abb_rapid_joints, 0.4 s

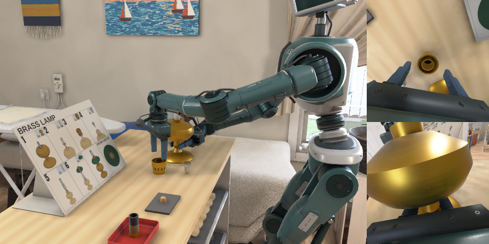R joints 31 21 -50 69 -54 28 -95, 556 9 58, 45 87 -17, 89 -46 0, 38. L joints 69 24 -75 63 -109 86 83, 574 171 83, 0 -1 -100, 71 -70 1, 79. Torso joints 419. Base. Camera 117 1373 566, 28 -92 -27, -96 -29 0
T_ROB_R: MoveAbsJ [30.9,20.9,-50.1,69.5,-53.7,28.3,-94.9], vmax, fine, tool0;
T_ROB_R: g_MoveTo 38.4;
T_ROB_L: MoveAbsJ [69.2,24.2,-75.3,63.2,-109.3,86.1,82.7], vmax, fine, tool0;
T_ROB_L: g_MoveTo 78.6;
Set_torso [419.3];
Set_base [0.0,0.0,0.0];

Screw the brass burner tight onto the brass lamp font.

T_ROB_R: MoveAbsJ [30.9,20.9,-50.0,69.5,-53.6,28.4,-94.9], vmax, fine, tool0;
T_ROB_R: g_MoveTo 28.4;
T_ROB_L: MoveAbsJ [68.9,24.1,-75.6,63.3,-109.7,85.7,83.0], vmax, fine, tool0;
Set_base [0.0,0.1,0.0];
